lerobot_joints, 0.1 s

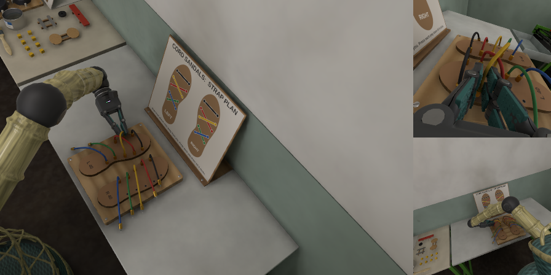R joints 125 -19 37 80 -60 -109 155, 704 63 77, -2 -92 -39, -100 2 0, 10. Torso joints 513. Base. Camera 456 -715 1206, 37 43 -82, 83 -55 8
{"j1.pos": 124.7, "j2.pos": -19.1, "j3.pos": 37.5, "j4.pos": 80.5, "j5.pos": -59.7, "j6.pos": -108.8, "j7.pos": 155.3, "grip.pos": 9, "t1.pos": 512.9, "forward.pos": 0.0, "left.pos": 0.0, "turn_left.pos": 0.0}

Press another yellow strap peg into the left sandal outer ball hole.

{"j1.pos": 124.1, "j2.pos": -19.4, "j3.pos": 37.1, "j4.pos": 80.3, "j5.pos": -59.7, "j6.pos": -108.4, "j7.pos": 155.5, "grip.pos": 0, "t1.pos": 512.6, "forward.pos": 0.0, "left.pos": 0.0, "turn_left.pos": 0.0}
